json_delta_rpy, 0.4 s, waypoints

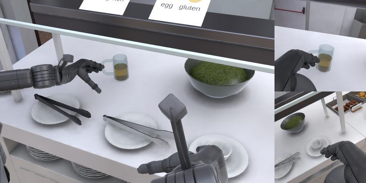R 386 -18 303, -20 75 -64, 98 11 -18, 96, tips 15 -12 123, 21 106 124, 4 106 125, -13 107 122, -28 104 102. L 386 611 91, 74 -11 -67, -33 -92 -21, 96, tips 15 12 123, 21 -106 124, 4 -106 125, -13 -107 122, -28 -104 102. Camera 217 -358 721, 25 77 -58, 94 -33 -5

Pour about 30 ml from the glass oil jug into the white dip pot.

{"right": {"position": {"x": 0.2, "y": 0.2, "z": -0.1}, "rotation": {"roll": 0.1, "pitch": 0.0, "yaw": 0.0}}, "left": {"position": {"x": 23.3, "y": 89.7, "z": 17.4}, "rotation": {"roll": -6.8, "pitch": -7.0, "yaw": 8.2}, "thumb": {"thumb_x": 0.0, "thumb_y": -0.1, "thumb_z": 0.0}, "index": {"index_x": 0.0, "index_y": 0.1, "index_z": 0.0}, "middle": {"middle_x": 0.0, "middle_y": 0.1, "middle_z": 0.0}}}
